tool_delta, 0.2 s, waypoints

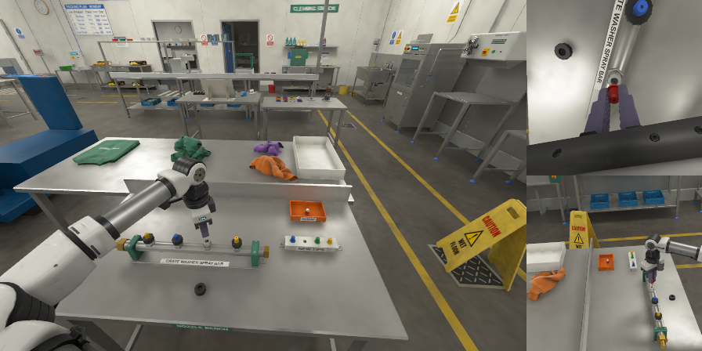R -187 490 422, 0 100 0, -45 0 89, 13. Base. Camera 632, 0 55 83, 100 0 0

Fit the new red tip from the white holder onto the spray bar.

R500500522499500501487 B499500500
